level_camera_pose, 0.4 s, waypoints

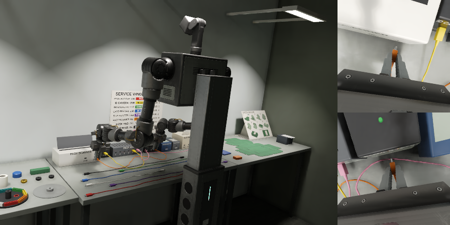R -39 630 2009, -19 95 25, 79 0 62, 11. L -388 630 1697, -20 95 24, 79 1 62, 11. Base. Camera 1436, 2 17 98, 99 -10 0
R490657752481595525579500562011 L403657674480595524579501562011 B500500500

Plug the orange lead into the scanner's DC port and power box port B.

R490658753481595525579500561000 L403657675481595524579500562000
